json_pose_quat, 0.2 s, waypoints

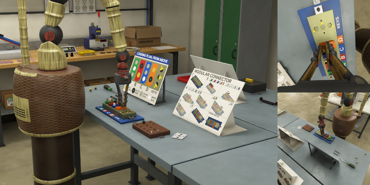R 327 -263 73, 0 0 -100, -89 46 0, 12. Base. Camera -1179 -1857 725, 69 67 -26, 70 -72 0
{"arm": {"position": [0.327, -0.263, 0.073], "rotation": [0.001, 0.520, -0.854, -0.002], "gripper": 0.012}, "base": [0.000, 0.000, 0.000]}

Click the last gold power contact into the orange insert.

{"arm": {"position": [0.329, -0.263, 0.074], "gripper": 0.027}}
